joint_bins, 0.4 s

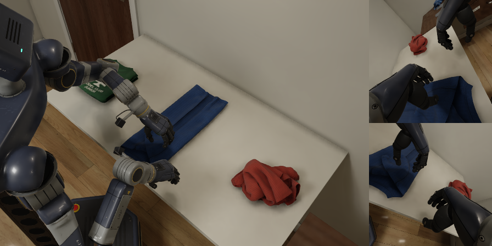R joints 53 39 -82 127 34 -87 20, 388 -83 885, 0 0 -100, 84 55 1, 39, tips 15 20 124, 21 74 125, 4 74 125, -13 75 122, -28 77 109. L joints 53 53 -89 127 37 -81 34, 393 84 886, 1 1 -100, -86 51 0, 40, tips 15 -20 124, 21 -74 126, 4 -74 125, -13 -74 122, -28 -77 109. Torso joints 533. Base. Camera 389 -673 1897, 9 63 -77, 99 -13 0

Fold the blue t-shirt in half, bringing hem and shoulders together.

131 124 125 129 119 126 135 104 128 128 128 128 128 128 128 128 128 128 128 128 128 128 128 116 124 126 129 119 120 140 106 128 128 128 128 128 128 128 128 128 128 128 128 128 128 128 128 128 128 128
